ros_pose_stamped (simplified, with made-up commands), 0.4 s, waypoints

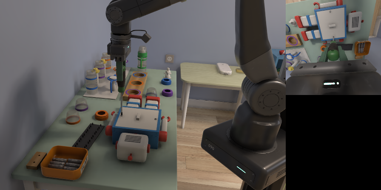R 389 -348 248, 0 0 -100, 66 75 0, 31. Base. Camera 776 386 585, -49 -75 -45, -85 53 4
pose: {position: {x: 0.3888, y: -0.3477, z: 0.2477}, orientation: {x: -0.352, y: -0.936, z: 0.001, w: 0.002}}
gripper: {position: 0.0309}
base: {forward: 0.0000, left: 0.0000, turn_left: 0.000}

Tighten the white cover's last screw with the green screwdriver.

pose: {position: {x: 0.3861, y: -0.3475, z: 0.2432}, orientation: {x: -0.745, y: -0.667, z: 0.002, w: 0.002}}
gripper: {position: 0.0213}
base: {forward: -0.0002, left: -0.0001, turn_left: 0.000}
